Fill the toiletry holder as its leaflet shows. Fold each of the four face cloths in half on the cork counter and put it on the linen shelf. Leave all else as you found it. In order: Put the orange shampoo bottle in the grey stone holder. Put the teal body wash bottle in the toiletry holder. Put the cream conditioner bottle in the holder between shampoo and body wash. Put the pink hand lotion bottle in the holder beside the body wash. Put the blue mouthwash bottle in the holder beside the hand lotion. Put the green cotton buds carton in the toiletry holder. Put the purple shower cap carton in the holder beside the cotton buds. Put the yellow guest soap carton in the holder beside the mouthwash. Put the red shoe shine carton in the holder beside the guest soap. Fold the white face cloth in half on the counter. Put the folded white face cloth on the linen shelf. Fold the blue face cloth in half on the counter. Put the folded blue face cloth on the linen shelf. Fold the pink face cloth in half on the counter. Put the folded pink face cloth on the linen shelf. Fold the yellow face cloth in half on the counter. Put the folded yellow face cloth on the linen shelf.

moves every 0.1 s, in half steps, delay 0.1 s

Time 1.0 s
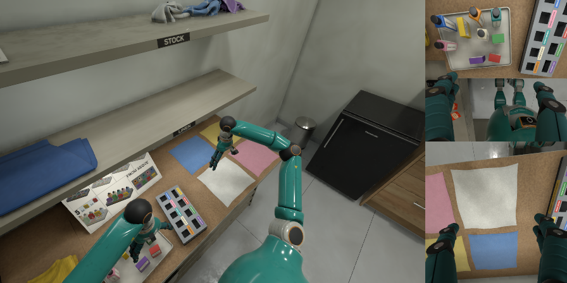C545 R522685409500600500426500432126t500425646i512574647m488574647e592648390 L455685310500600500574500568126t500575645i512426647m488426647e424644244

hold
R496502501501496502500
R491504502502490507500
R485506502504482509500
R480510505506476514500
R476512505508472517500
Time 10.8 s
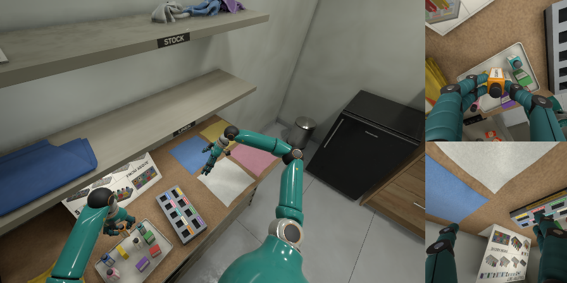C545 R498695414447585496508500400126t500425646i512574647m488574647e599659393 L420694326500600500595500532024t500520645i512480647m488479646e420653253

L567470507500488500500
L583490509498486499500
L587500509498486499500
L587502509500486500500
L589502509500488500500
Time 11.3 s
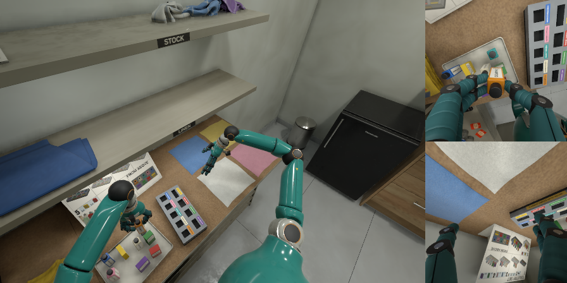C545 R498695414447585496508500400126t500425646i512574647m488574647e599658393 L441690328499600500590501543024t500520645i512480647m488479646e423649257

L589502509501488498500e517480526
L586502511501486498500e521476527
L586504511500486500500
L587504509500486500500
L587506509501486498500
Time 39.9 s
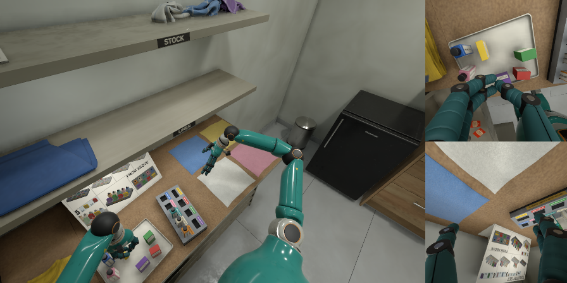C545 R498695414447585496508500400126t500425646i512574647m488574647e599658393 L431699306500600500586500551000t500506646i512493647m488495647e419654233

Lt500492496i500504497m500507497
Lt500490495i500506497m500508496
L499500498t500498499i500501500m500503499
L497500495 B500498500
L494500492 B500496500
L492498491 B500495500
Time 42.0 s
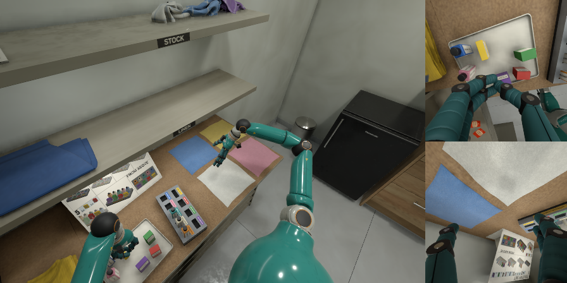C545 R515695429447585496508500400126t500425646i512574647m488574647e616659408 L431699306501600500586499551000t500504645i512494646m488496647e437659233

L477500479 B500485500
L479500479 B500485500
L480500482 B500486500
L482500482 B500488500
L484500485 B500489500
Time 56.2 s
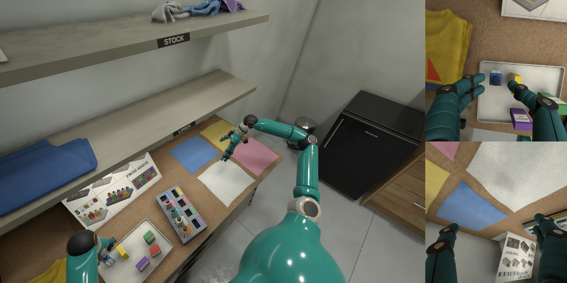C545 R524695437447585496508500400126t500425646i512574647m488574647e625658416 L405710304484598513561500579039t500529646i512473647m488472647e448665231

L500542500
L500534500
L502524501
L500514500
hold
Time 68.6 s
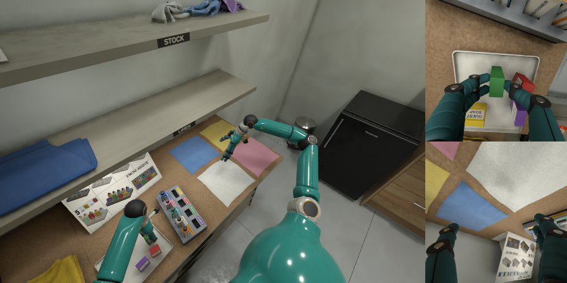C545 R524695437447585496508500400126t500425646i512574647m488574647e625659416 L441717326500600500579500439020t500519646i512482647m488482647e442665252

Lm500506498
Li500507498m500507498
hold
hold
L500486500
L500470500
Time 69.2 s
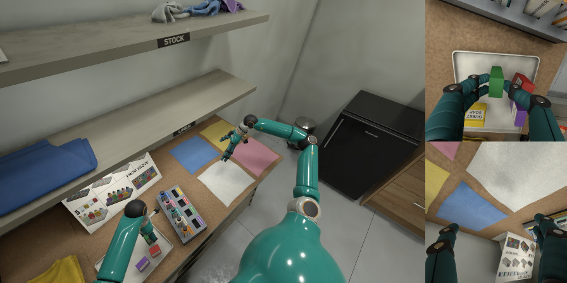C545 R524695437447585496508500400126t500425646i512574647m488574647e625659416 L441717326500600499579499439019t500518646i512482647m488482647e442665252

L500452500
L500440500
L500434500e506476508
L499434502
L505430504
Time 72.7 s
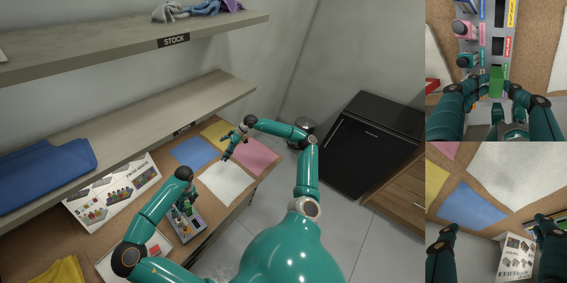C545 R524695437447585496508500400126t500425646i512574647m488574647e625658416 L481707357501600500579499561019t500518646i512482647m488482647e450651288

hold
L500502500
L500504500
L500510500
L501516498
L501520498
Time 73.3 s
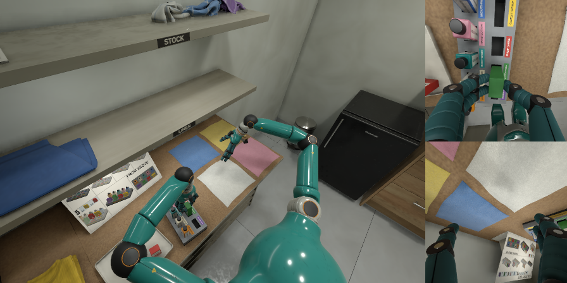C545 R524695437447585496508500400126t500425646i512574647m488574647e625658416 L481709357501600500579499561019t500518646i512482647m488482647e449652288

L500520500
L500522500
L500522500
L500518500
L500514500
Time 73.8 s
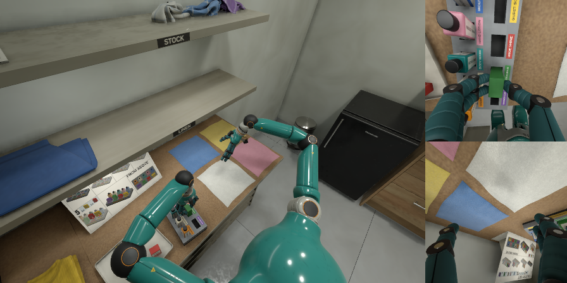C545 R524695437447585496508500400126t500425646i512574647m488574647e625658416 L481715357501600500579499561019t500518646i512482647m488482647e448654289

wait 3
Lt500494498i500506498m500505498
Lt500498499i500502499m500502499
Lt500501500i500499500m500499500
Lt500502500i500498500m500498500
Lt500503500i500496500m500496500
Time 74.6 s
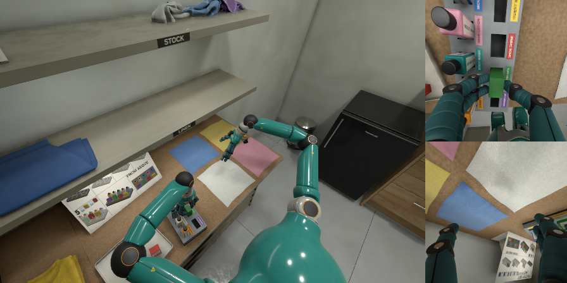C545 R524695437447585496508500400126t500425646i512574647m488574647e625658416 L481716357501600500579499561022t500520646i512481647m488480647e448655289

Lt500504500i500495500m500495500
Lm500497500
Li500498500
hold
hold
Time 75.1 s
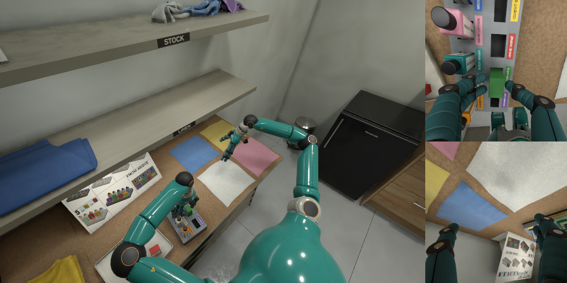C545 R524695437447585496508500400126t500425646i512574647m488574647e625658416 L481716357501600500579499561030t500524646i512477647m488477647e448655289

L500488500
L500476500
L500462500
L500450500
L499440498
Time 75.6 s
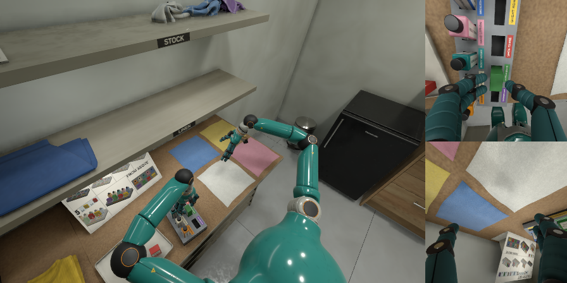C545 R524695437447585496508500400126t500425646i512574647m488574647e625658416 L481708357501600500579499561030t500524646i512477647m488477647e449652288

L494438492e511472491
L485454481500512500500
L478478469500526500500
L470494458499532502500
L466498453499534502500
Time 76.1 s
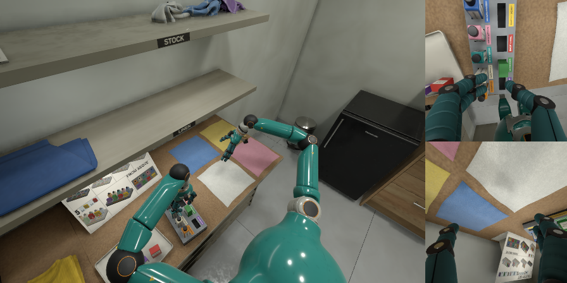C545 R524695437447585496508500400126t500425646i512574647m488574647e625658416 L476698350501600500588500548030t500524646i512477647m488477647e448650281

L464500452500534500500
L464500452500534500500
L464502452500534500500
L464500452500534500500e493508446
L464500452500532500500
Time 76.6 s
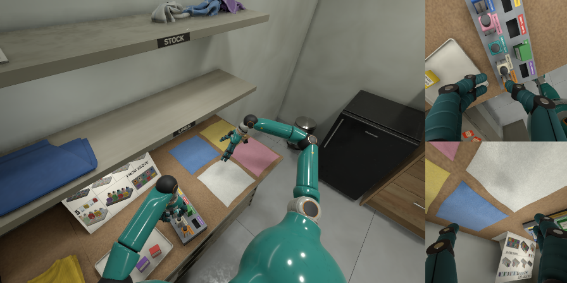C545 R524695437447585496508500400126t500425646i512574647m488574647e625658416 L466698337500600500598500518030t500524646i512477647m488477647e445653266

L466500451500532500500
L464500450498534499500
L464500452498534499500
L466500453500534500500
L464500452499534502500
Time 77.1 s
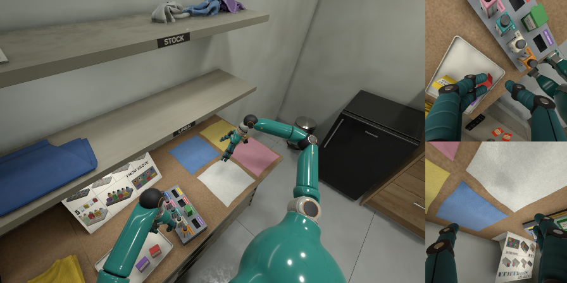C545 R524695437447585496508500400126t500425646i512574647m488574647e625658416 L457698324501600500599499487030t500524646i512477647m488477647e444657252

L464500452499534502500
L466500453500534500500
L466500451500534500500
L466500453500534500500
L466500453500534500500
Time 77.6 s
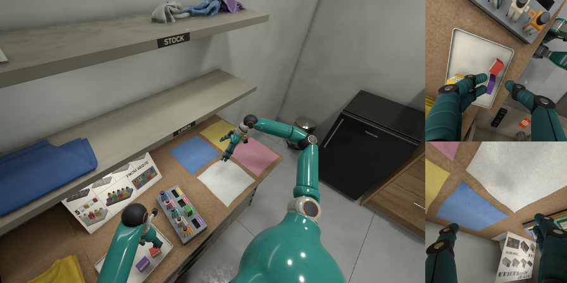C545 R524695437447585496508500400126t500425646i512574647m488574647e625658416 L447698311500600500590500456030t500524646i512477647m488477647e446661238

L465504455500532500500
L472516461500528500500
L479528471499520502500
L488542484498510501500
L495552494498504499500
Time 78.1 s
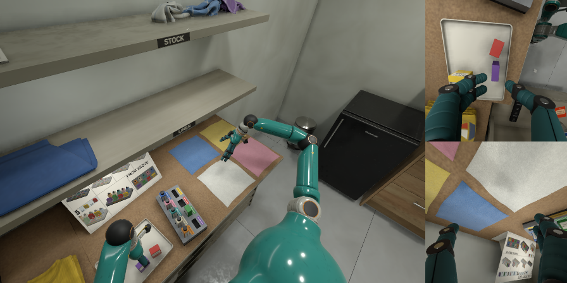C545 R524695437447585496508500400126t500425646i512574647m488574647e625658416 L441704302500600500578500438030t500524646i512477647m488477647e450663229

L500552500
L502546501
L500542500
L500542500
L500534500
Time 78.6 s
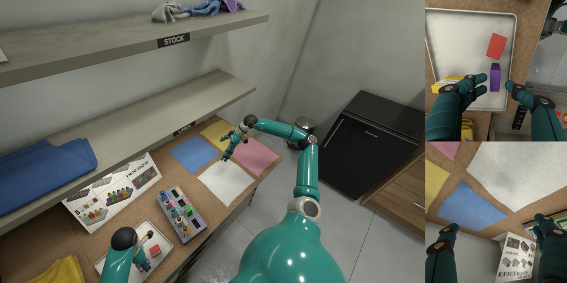C545 R524695437447585496508500400126t500425646i512574647m488574647e625658416 L441717301500600499578499437030t500524646i512477647m488477647e450665228

L500524500
L500512500
hold
hold
Lt500495500i500505500m500504500
Li500506500m500505500
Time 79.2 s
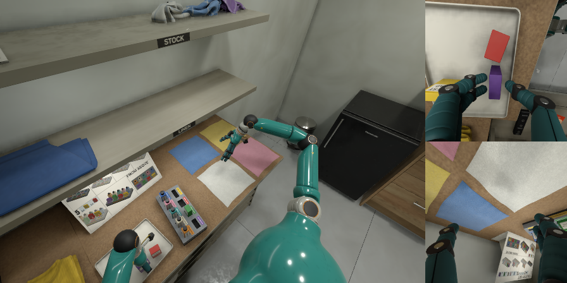C545 R524695437447585496508500400126t500425646i512574647m488574647e625658416 L441720302500600499578499437029t500523646i512477647m488477647e450665227

Lt500494500i500506500m500505500
Lt500494500i500506500m500505500
Lt500494500i500506500m500505500
Lt500499500i500503500m500505500
Lt500497498i500503498m500502499
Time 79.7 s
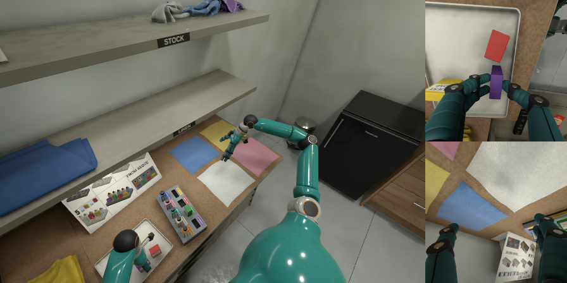C545 R524695437447585496508500400126t500425646i512574647m488574647e625658416 L441720302500600500578499437017t500517646i512484648m488483647e450665227

Lt500493497i500505497m500504498
Lt500490496i500506497m500505497
Lt500491497m500505498
hold
hold
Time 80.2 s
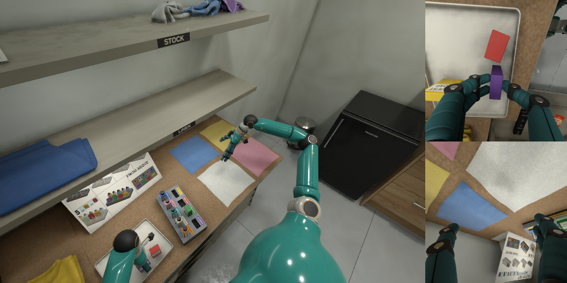C545 R524695437447585496508500400126t500425646i512574647m488574647e625658416 L441720302500600499578499437015t500516645i512484646m488483646e450665227

L500486500
L500470500
L500452500
L500440500
L500434500
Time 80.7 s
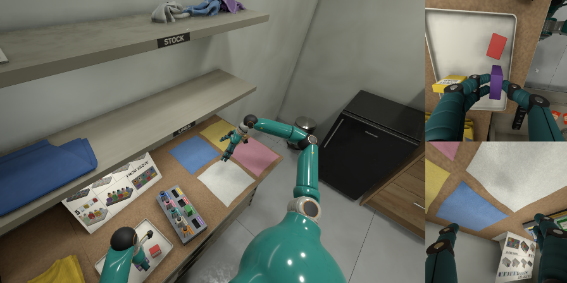C545 R524695437447585496508500400126t500425646i512574647m488574647e625658416 L441710301500600500578500437015t500516645i512484646m488483646e450664228

L501432502
L505428506
L510430509500498500500e495482524
L520450516500486500500e497478524
L530476525500472500500e495484526
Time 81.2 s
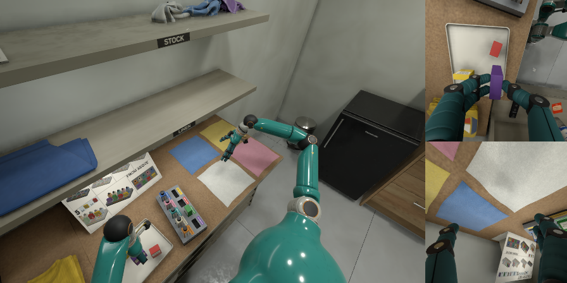C545 R524695437447585496508500400126t500425646i512574647m488574647e625659416 L443693304500600500581500441015t500516645i512484646m488483646e449660233

L539494532500466500500
L541500537500464500500
L545500538500464500500
L545500538500466500500
L545500538500466500500
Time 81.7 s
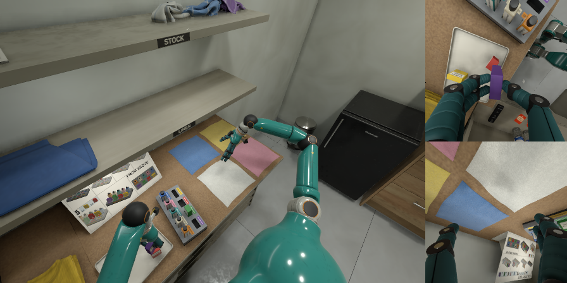C545 R524695437447585496508500400126t500425646i512574647m488574647e625659416 L454692313500600500595500470015t500516645i512484646m488483646e446657243

L545500538501464498500
L543500538501464498500
L543500538500466500500
L545500538500466500500
L545500538500464500500e504478543
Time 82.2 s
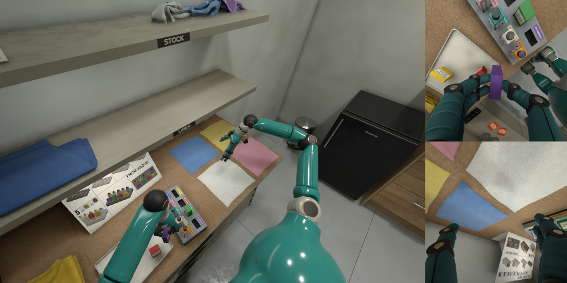C545 R524695437447585496508500400126t500425646i512574647m488574647e625659416 L467692324500600499600500502015t500516645i512484646m488483646e445654255

L545500538502464499500
L546500536502466499500
L544500536500466500500
L543500538500464500500
L545500538501464498500
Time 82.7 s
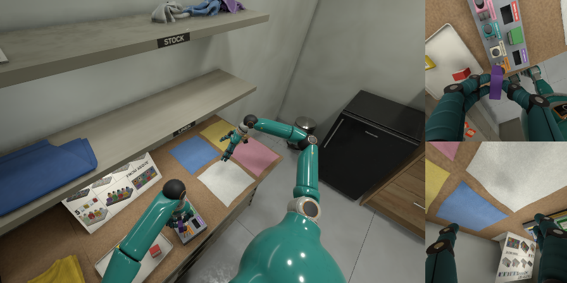C545 R524695437447585496508500400126t500425646i512574647m488574647e625659416 L479692334500600500594500535015t500516645i512484646m488483646e447649267

L545500538501466498500e515478548
L542504535500466500500e516478544
L537512531500466500500e516484540
L530528525500476500500
L522544519500486500500
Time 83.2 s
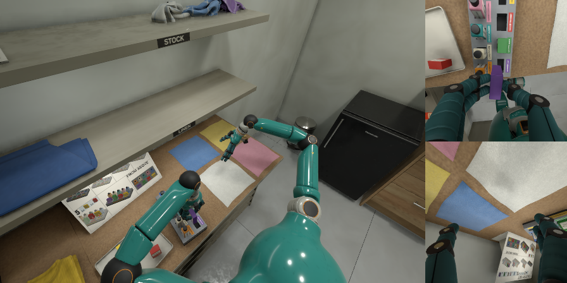C545 R524695437447585496508500400126t500425646i512574647m488574647e625659416 L490695343501600500580500560015t500516645i512484646m488483646e451645279

L512558510
L503562503
L501552498
L501536498
L500518500
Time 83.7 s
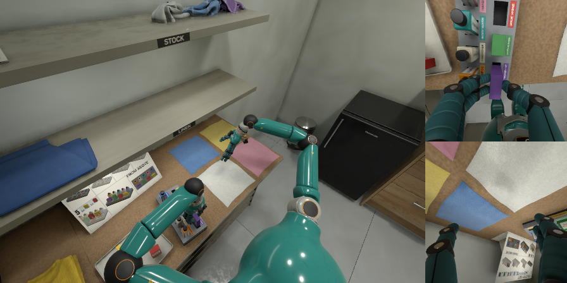C545 R524695437447585496508500400126t500425646i512574647m488574647e625658416 L491709344501600500578500562015t500516645i512484646m488483646e448650282

hold
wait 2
L500502500
L498506499
L498510499
L500514500
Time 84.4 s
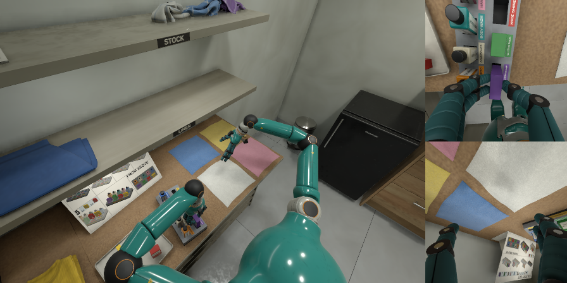C545 R524695437447585496508500400126t500425646i512574647m488574647e625658416 L491710344501600500578499562015t500516645i512484646m488483646e448651282

L500518500e501500502
L500522500
L502522501
L500522500
L500520500
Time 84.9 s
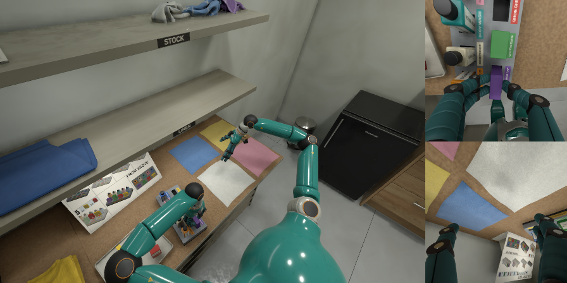C545 R524695437447585496508500400126t500425646i512574647m488574647e625659416 L491716344501600500578500562015t500516645i512484646m488483646e448652282

L500514500
L500506500
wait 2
Lt500496498i500503499m500503499
Lt500499500i500501500m500501500
Lt500502500i500499500m500498500
Lt500503500i500497500m500497500
Lt500503500i500496500m500496500
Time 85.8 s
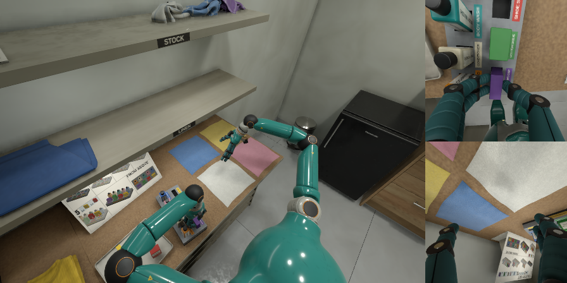C545 R524695437447585496508500400126t500425646i512574647m488574647e625659416 L491718344501600500578499562018t500518646i512483647m488482647e447653283

hold
Lt500502500m500499500
Lt500502500
hold
hold
L500488500
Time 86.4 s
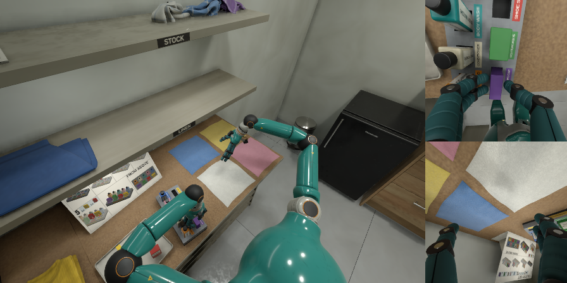C545 R524695437447585496508500400126t500425646i512574647m488574647e625659416 L491718344501600500578499562025t500522646i512479647m488479647e447653283

L500476500
L500462500
L500450500
L500442500
L496440499500498500500e511474491
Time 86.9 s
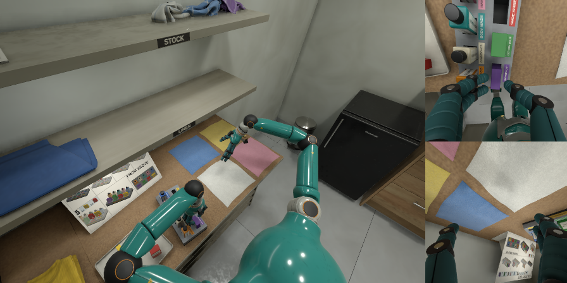C545 R524695437447585496508500400126t500425646i512574647m488574647e625659416 L491707344501600500578499562025t500522646i512479647m488479647e449649281

L478448491e505478474
L454458480501496502500i500499500e496492457
L434476470503494503500e487508444
L420492466503494503500e483518435
L416502465503494505500e486520433
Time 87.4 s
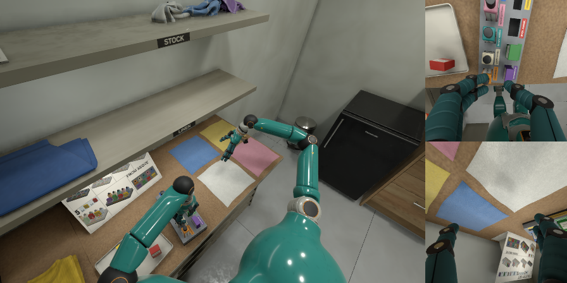C545 R524695437447585496508500400126t500425646i512574647m488574647e625658416 L478698338499600502576499566026t500522646i512479647m488479647e447648269

L416502465503492505500t500501500m500499500e489520436
L417500463503492505500e493520440
L415500463503494505500e496520443
L414502465503494505500e499518448
L416500465503494505500i500499500
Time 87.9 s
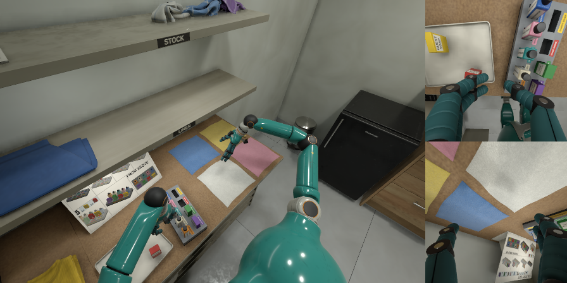C545 R524695437447585496508500400126t500425646i512574647m488574647e625659416 L454698328495600505571500570027t500523646i512479647m488478647e445654253

L417500463505492506500
L417500463505492504500
L416500465503494503500
L416500465503494505500t500501500m500499500
L416500465503492505500
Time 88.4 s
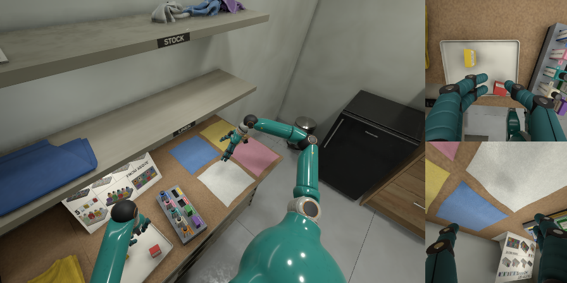C545 R524695437447585496508500400126t500425646i512574647m488574647e625659416 L431698319491599508567500575028t500523646i512478647m488478647e446659242

L420504466503492505500
L435520473503494505500
L454538480
L476550489
L493552496
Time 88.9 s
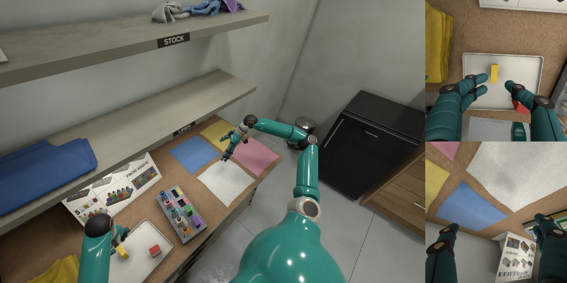C545 R524695437447585496508500400126t500425646i512574647m488574647e625659416 L416705312489599510563500577029t500524646i512478647m488477647e447662237

L502550501
L502546501
L500544500
L500542500
L502534501
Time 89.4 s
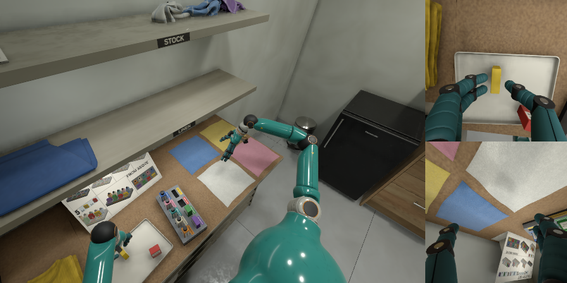C545 R524695437447585496508500400126t500425646i512574647m488574647e625659416 L416718312488599509563500577029t500524646i512478647m488477647e446665235

L500524500e502494499
L500512500e502494499
hold
hold
hold
Lt500494500i500506500m500505500
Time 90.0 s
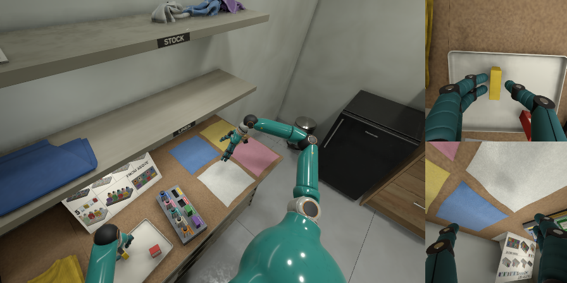C545 R524695437447585496508500400126t500425646i512574647m488574647e625659416 L416721312488599510563500577029t500524646i512478647m488477647e447664235

hold
Lt500494500i500506500m500505500
Lt500494500i500506500m500505500
Lt500494500i500506500m500505500
Lt500499500i500501500m500505500
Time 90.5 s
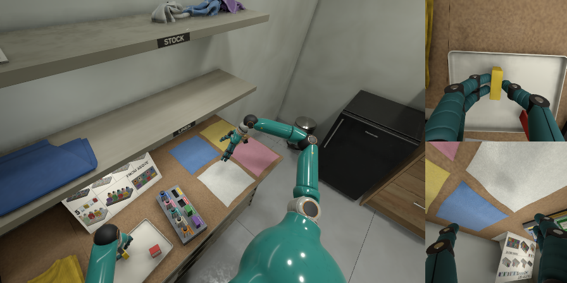C545 R524695437447585496508500400126t500425646i512574647m488574647e625659416 L416721312488599510563500577015t500516646i512485647m488483647e447664235

Lt500497498i500503498m500502499
Lt500493497i500506497m500504498
Lt500491496i500507497m500505497
Li500506498m500505498
hold
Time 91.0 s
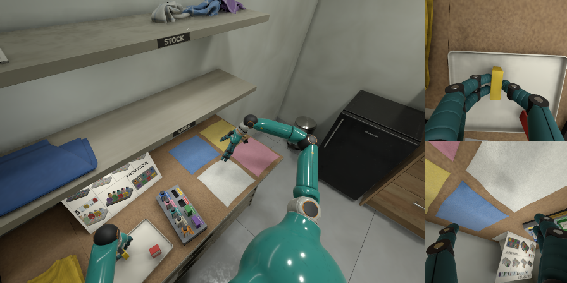C545 R524695437447585496508500400126t500425646i512574647m488574647e625659416 L416721312488599510563500577014t500516645i512485647m488484646e447664235

Lm500506498
hold
hold
L500486500
L500470500
L500452500
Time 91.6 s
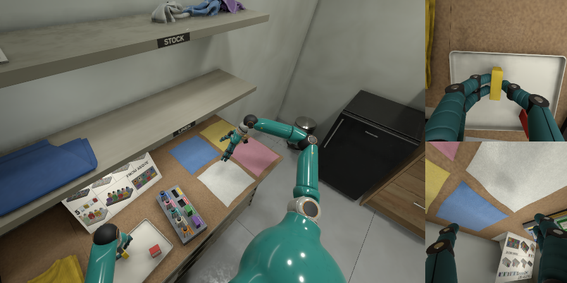C545 R524695437447585496508500400126t500425646i512574647m488574647e625659416 L416718312488599510563500577014t500515645i512485647m488484646e447664235

L500440500
L500436500
L500434500
L503428505
L507428512
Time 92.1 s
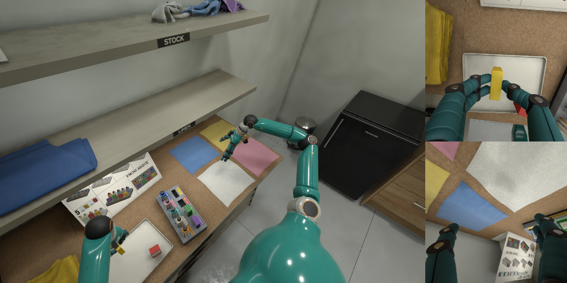C545 R524695437447585496508500400126t500425646i512574647m488574647e625659416 L416700313488599510563500577014t500515645i512485647m488484646e447661238

L523450536500502500500
L538474561500504500500
L549490575500506500500e494476557
L551498577500506500500
L551500577500506500500
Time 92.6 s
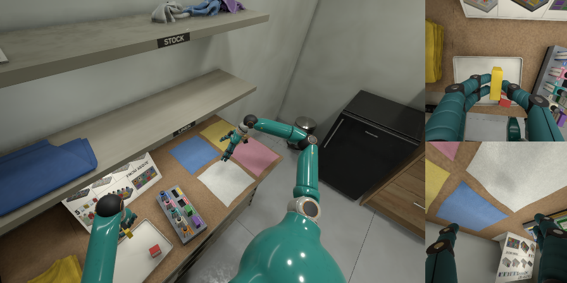C545 R524695437447585496508500400126t500425646i512574647m488574647e625659416 L426693328488599510566500575014t500515645i512485647m488484646e445655251

L549502577500506500500
L549500577500506500500
L551500575500506500500
L551500575500506500500
L549500577500506500500e513484570
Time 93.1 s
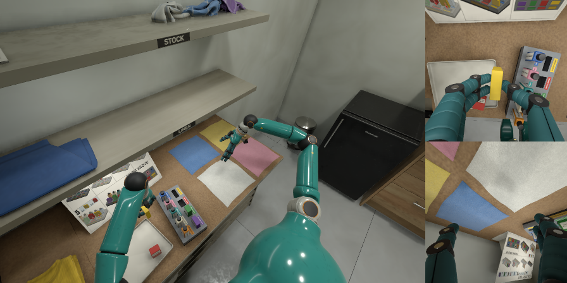C545 R524695437447585496508500400126t500425646i512574647m488574647e625659416 L440693349489599510570501571014t500515645i512485647m488484646e445653270

L549500577501506498500
L549500577500506500500
L549500577500506500500
L551500575502506501500
L549502575502506501500
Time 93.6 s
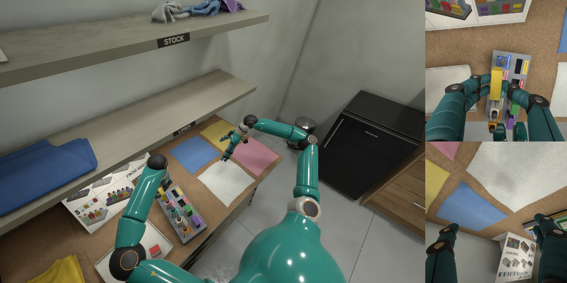C545 R524695437447585496508500400126t500425646i512574647m488574647e625658416 L454693370490599510574501567014t500515645i512485647m488484646e451650290

L546510572500506500500
L534530554e523506550
L522550531
L509560513
L503562503
